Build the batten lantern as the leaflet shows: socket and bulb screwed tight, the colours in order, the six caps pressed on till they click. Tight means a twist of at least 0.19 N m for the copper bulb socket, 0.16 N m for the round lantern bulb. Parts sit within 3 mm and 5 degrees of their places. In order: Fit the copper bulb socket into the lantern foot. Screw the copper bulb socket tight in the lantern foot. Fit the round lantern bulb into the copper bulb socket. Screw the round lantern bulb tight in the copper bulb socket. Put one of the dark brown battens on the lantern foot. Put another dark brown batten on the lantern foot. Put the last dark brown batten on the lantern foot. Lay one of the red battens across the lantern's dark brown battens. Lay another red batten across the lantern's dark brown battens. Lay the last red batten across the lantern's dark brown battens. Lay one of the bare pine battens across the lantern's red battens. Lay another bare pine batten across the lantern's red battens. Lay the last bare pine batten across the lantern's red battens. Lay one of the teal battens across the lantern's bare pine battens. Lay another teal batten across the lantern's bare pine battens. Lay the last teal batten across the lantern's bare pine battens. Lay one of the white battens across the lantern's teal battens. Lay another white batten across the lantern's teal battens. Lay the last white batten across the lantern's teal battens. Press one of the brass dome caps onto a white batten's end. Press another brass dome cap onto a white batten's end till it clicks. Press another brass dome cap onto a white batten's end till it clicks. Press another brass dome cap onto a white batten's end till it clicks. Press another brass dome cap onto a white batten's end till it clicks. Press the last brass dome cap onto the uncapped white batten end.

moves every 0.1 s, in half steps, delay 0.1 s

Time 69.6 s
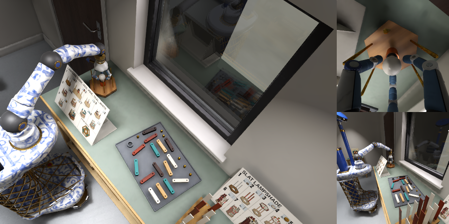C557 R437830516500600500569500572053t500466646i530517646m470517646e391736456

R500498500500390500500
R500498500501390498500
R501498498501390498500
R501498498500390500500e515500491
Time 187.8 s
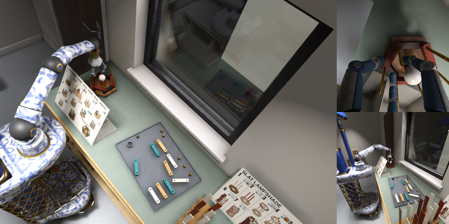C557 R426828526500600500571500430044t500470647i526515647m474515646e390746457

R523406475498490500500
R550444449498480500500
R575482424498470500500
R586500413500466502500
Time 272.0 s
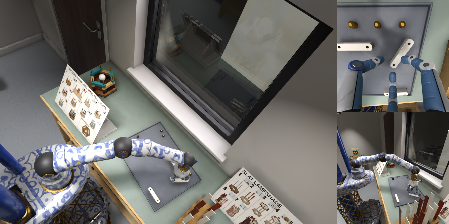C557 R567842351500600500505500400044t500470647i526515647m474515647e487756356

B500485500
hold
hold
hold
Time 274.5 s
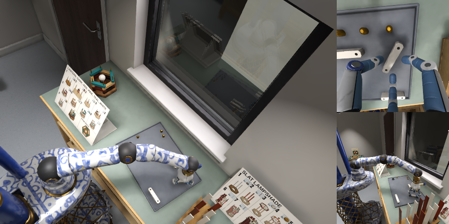C557 R571844349500600500498500400049t500468647i527516646m470517647e492759351

hold
R500502500t500503500i498499500m502499500
R501512498500492500500t500509500i493496500m507496500
R503524497500486500500t500512500i490494500m511494500
R502530499500490500500t500503500i498499500m503498500
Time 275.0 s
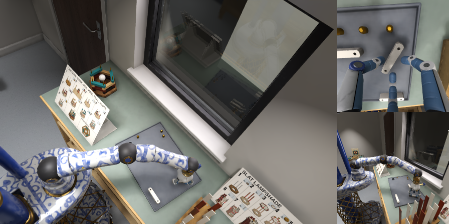C557 R571846348500600500502500400039t500474647i524514646m475514647e493760351

R501530498t500505498i494497498m506496498
R500520500t500503500i498499500m502499500
R500510500t500502500i499499500m502499500
R500504500t500504499i497497499m505497498
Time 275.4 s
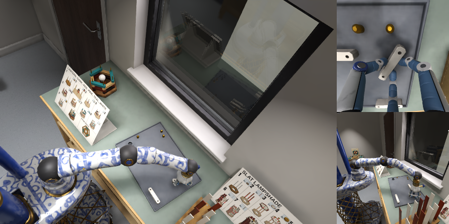C557 R571851348500600500505500400028t500478647i518512646m481512646e493764350

Rt500505497i495496497m506495497
Rt500507497i494495497m506495497
Rm503496499
Ri499496499
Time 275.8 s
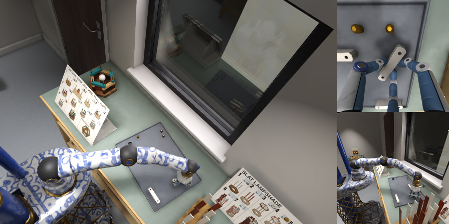C557 R571852348500600500505500400023t500478646i515511645m485510645e494764350

Rt500506498i500496500m500496499
Ri498497499m503496498
hold
hold
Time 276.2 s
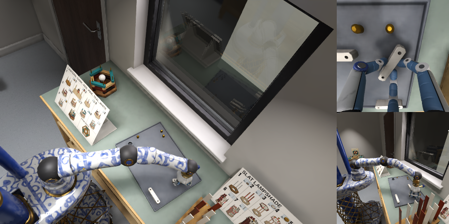C557 R571852348500600500505500400022t500478646i514510645m485510645e493764350

R500498500
R500494500
R500484500
R498470501
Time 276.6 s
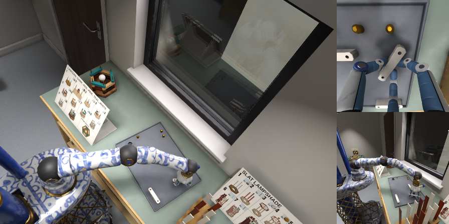C557 R571851348500600500505500400022t500478646i514511645m486510645e493764350

R493448511
R483434525500502500500
R465444557500504500500
R446462589500506500500
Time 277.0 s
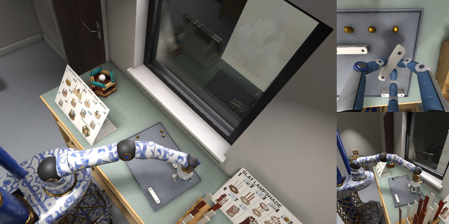C557 R569840352501600500504500400022t500478646i514511645m486510645e491755353

R436470603499508502500
R434472605499508502500
R436474603499508502500
R436474605499508502500
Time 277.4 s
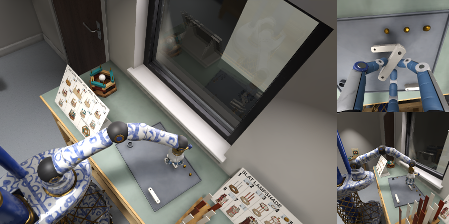C557 R555833375501600500498500400022t500478646i514511645m486510645e481740367

R436474605499508502500
R436474603499508502500
R436474603499508502500
R436474603499508502500
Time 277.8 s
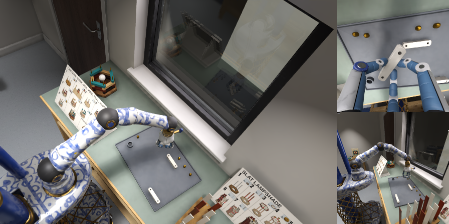C557 R541827398501600500492500400022t500478646i514511645m486510645e469733379

R436472603500508500500
R436472603502506501500
R436474603501506502500
R436474603499508502500
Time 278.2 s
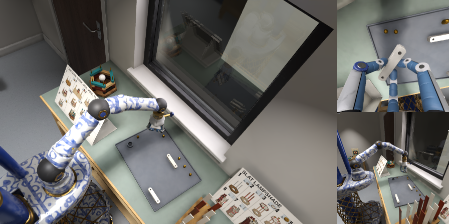C557 R527821421501600500487500401022t500478646i514511645m486510645e458731388

R436474603500508500500
R436474603502508501500
R436474603501508502500
R437474601499506502500
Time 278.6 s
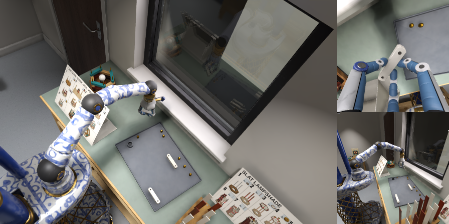C557 R513816444500600500480500402022t500478646i514511645m486510645e450733396

R440476594500506500500i499496499m502497499
R447482583502506501500
R465498555502504501500
R485514527
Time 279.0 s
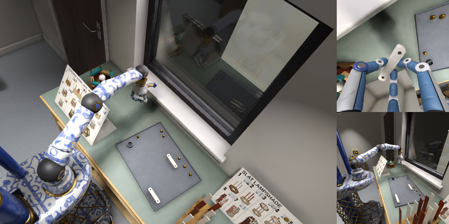C557 R501811464500600500476500403022t500478646i514510645m486510645e447742403

R496512509
hold
hold
hold
R500500500
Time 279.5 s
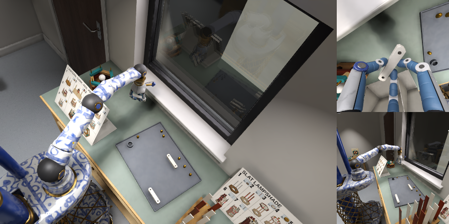C557 R500813466500600500475500403022t500478646i514510645m486511645e447745404

hold
B500503500
B500509500
B500516500
B501522500
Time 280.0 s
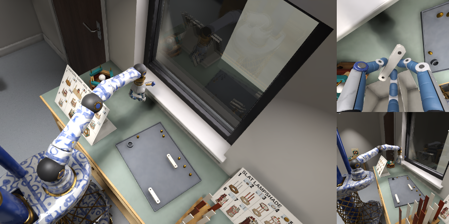C557 R499813468500600500475500403022t500478646i514510645m486511645e446745405

B501528500
B500534500
B500539500
B501543500
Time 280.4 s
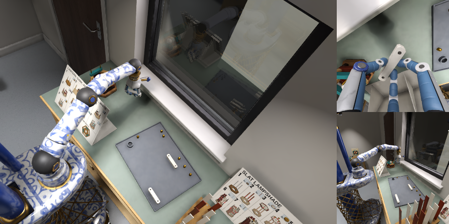C557 R491813476500600500475500403022t500478646i514510645m486511645e438745414

B501546500
B501549501
B501551501
B501552500
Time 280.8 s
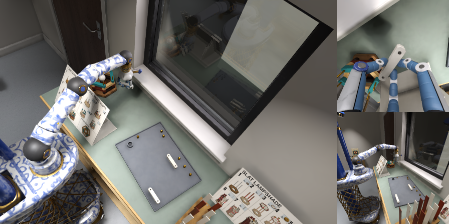C557 R477813491500600500476500403022t500478646i514510645m486511645e424745429

B501552500
B501551500
B501549500
B501546500
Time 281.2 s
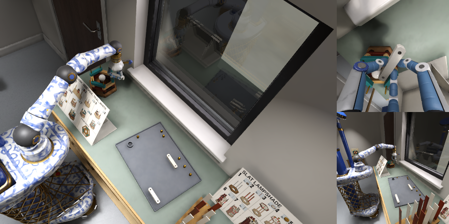C557 R461813508500600500476500403022t500478646i514510645m486511645e408745446

B500543500
B500539500
B501534500
B501528501
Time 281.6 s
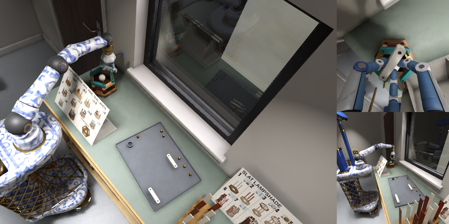C557 R447813522500600500476500403022t500478646i514510645m486511645e395745460

B500522500
B500515500
B500509500
hold
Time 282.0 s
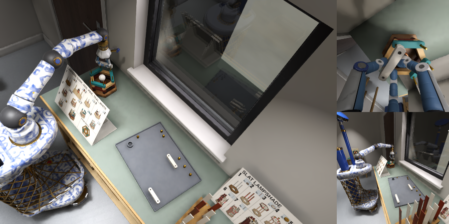C557 R440813529500600500476500403022t500478646i514510645m486511645e388745467

hold
hold
hold
hold
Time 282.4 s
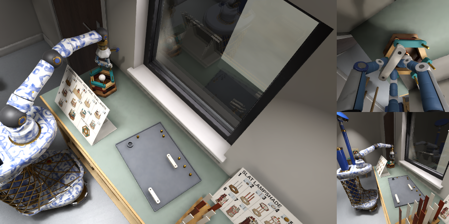C557 R440813530500600500476500403022t500478646i514510645m486511645e387745468

hold
R501506502500502500500
R501514504500504500500i498497499m502496499
R501516502
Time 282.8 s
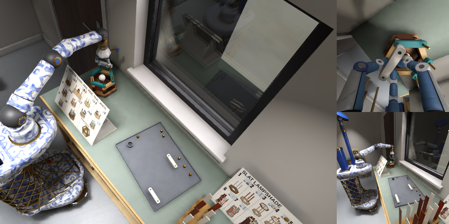C557 R440814530500600500475500403022t500478646i514510645m486511645e387746468

R500512500
R500510500
R500510500
R500508500
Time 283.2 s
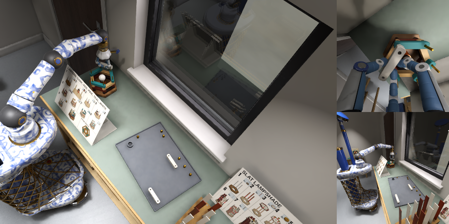C557 R440817530500600500474500403022t500478646i514511645m486510645e388747468

hold
hold
hold
R500512500
R500526500
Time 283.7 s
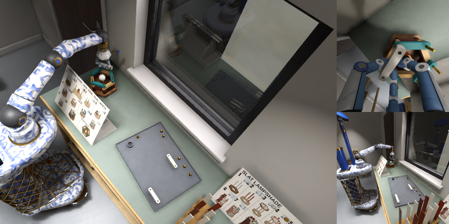C557 R440818530500600500474500403022t500478646i514511645m487511645e387747468

R499528502
R500522500
R500514500
hold
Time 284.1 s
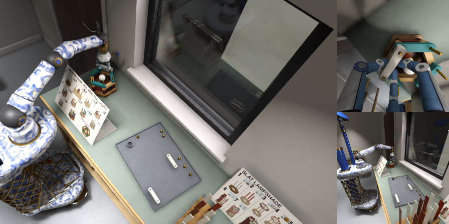C557 R440823530500600500474500403022t500479646i514511645m487511645e387749469

hold
hold
Rt500504499m501496499
Rt500501500i500499500m500499500
Rt500499500i501500500m499500500
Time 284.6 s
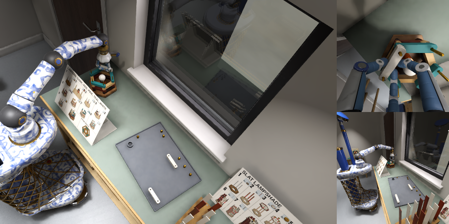C557 R440824530500600500474500403022t500479646i514511645m487511645e387749469

Rt500499500i501501500m499501500
Rt500498500i502501500m498501500
Rt500497500i503501500m497501500
Rt500494499i507502500m493503500
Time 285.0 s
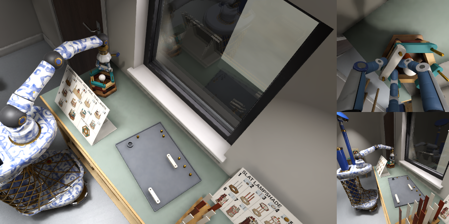C557 R440824530500600500474500403025t500477647i515512645m486512645e387749469

Rt500494500i509503501m491503501
Rm492502501
Ri505501501m494501501
R500496500
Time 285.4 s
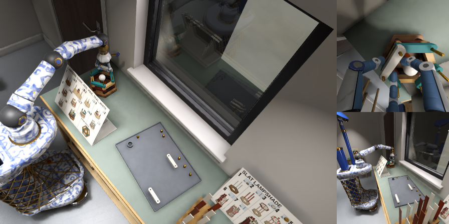C557 R440824530500600500474500403040t500471647i523515646m478515646e387749469

R500478500
R503456495500496500500
R521444468500480500500
R542446443500460500500
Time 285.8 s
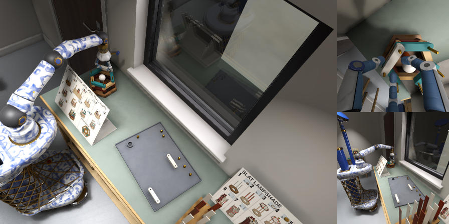C557 R440819530500600500475500403043t500470647i525515646m475515646e387747468

R559470418500442500500
R570498405500430500500
R574510399498426499500
R574512399498426499500
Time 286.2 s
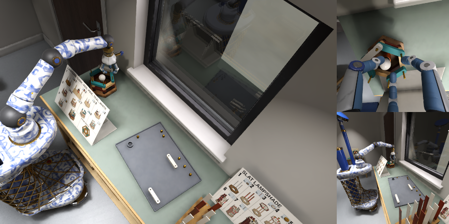C557 R452813513500600501516501401043t500470647i525515646m475515646e392736460

R572516399500426500500
R572522399501424498500
R571528401499424498500
R571532403498426499500
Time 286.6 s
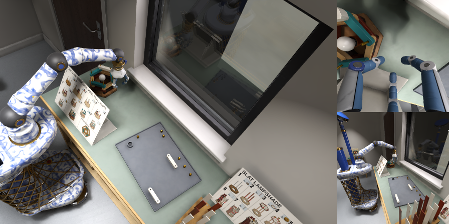C557 R468817491500600501567501426043t500470647i525515646m475515646e401732449

R571534403500426500500
R571536403501426498500
R569534402501426498500
R569534402501426498500
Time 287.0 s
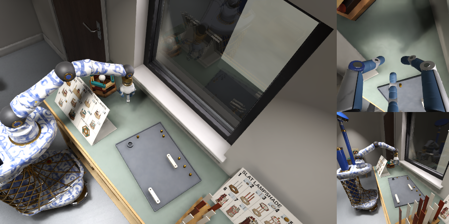C557 R484824469500600500597500474043t500470647i525515646m475515646e413735438

R571536403501426498500
R571536403499428498500
R563540411499434498500
R552542427500444500500
